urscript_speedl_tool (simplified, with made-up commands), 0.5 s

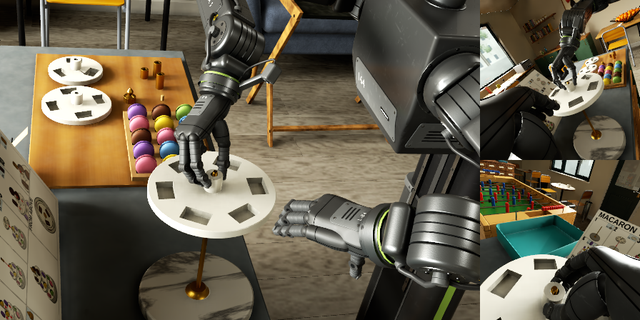R 39 550 743, 31 88 -36, -75 -1 -66, 18, tips 13 24 104, 20 55 105, 5 54 105, -9 36 47, -18 35 43. L 175 506 573, -4 93 36, 78 25 -57, 81, tips 13 10 103, 18 -89 104, 3 -90 105, -11 -90 102, -24 -88 86. Base. Camera 804, 8 57 82, 99 -14 0

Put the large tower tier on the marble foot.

right: speedl(in_tool([-0.096, -0.002, 0.177, 0.01, 0.00, -0.01]), a=5)
right: rq_move(243)
right: set_thumb([0.000, 0.000, 0.000])
right: set_index([0.000, 0.000, 0.000])
right: set_middle([0.000, 0.000, 0.000])
right: set_ring([0.000, 0.000, 0.000])
right: set_little([0.000, 0.000, 0.000])
left: speedl(in_tool([0.000, 0.000, 0.000, 0.00, 0.00, 0.00]), a=5)
left: rq_move(0)
left: set_thumb([0.000, 0.000, 0.000])
left: set_index([0.000, 0.000, 0.000])
left: set_middle([0.000, 0.000, 0.000])
left: set_ring([0.000, 0.000, 0.000])
left: set_little([0.000, 0.000, 0.000])
set_base([0.000, 0.000, 0.000])
